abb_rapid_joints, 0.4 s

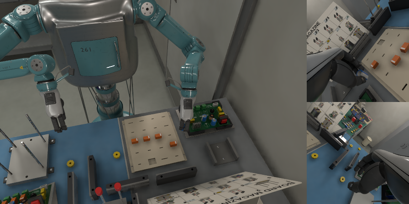R joints 82 47 -77 130 49 -91 78, 445 -157 198, 0 0 -100, 100 0 0, 34, tips 15 23 124, 21 71 125, 4 71 125. L joints 24 48 -19 112 44 -73 16, 488 306 92, 0 1 -100, -97 23 0, 14, tips 14 -33 125, 24 -62 126, 7 -63 125. Torso joints 363. Base. Camera 1000 47 892, -63 16 -76, 23 97 1
T_ROB_R: MoveAbsJ [81.8,47.1,-77.3,130.2,48.6,-91.1,78.5], vmax, fine, tool0;
T_ROB_R: g_MoveTo 33.7;
T_ROB_R: Set_thumb [15.3,22.5,124.5];
T_ROB_R: Set_index [21.0,71.2,125.3];
T_ROB_R: Set_middle [4.2,71.2,125.2];
T_ROB_L: MoveAbsJ [24.3,48.4,-18.6,112.1,44.1,-73.2,16.4], vmax, fine, tool0;
T_ROB_L: g_MoveTo 14.1;
T_ROB_L: Set_thumb [14.5,-33.1,124.9];
T_ROB_L: Set_index [24.4,-61.8,126.3];
T_ROB_L: Set_middle [6.7,-62.6,125.5];
Set_torso [362.7];
Set_base [0.0,0.0,0.0];

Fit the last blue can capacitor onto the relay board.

T_ROB_R: MoveAbsJ [81.9,47.1,-77.3,130.2,48.6,-91.2,78.5], vmax, fine, tool0;
T_ROB_R: Set_thumb [15.9,22.1,124.5];
T_ROB_R: Set_middle [4.2,71.3,125.6];
T_ROB_L: MoveAbsJ [20.6,60.7,-11.7,96.3,78.6,-64.9,-27.1], vmax, fine, tool0;
T_ROB_L: g_MoveTo 0.0;
T_ROB_L: Set_thumb [16.4,-46.7,120.7];
T_ROB_L: Set_index [22.7,-53.6,124.0];
T_ROB_L: Set_middle [6.5,-56.7,123.3];
